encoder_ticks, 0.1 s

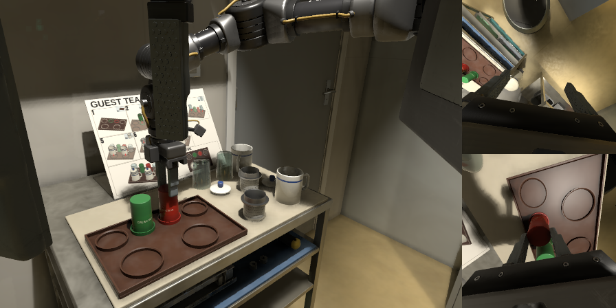R joints 87 23 -110 77 -69 2 92, 581 -225 106, 0 0 -100, -80 59 0, 44. L joints 138 37 -115 138 -66 29 -171, 372 240 389, 0 0 -100, 0 100 0, 110. Torso joints 870. Base. Camera 286 361 442, 22 -91 -36, -97 -24 2
3037,2310,798,2928,1265,2068,3089,44,3619,2469,735,3616,1302,2379,98,110,870,0,0,2048

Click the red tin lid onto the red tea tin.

3032,2309,797,2924,1269,2065,3087,33,3619,2469,735,3616,1302,2379,98,110,870,0,0,2048
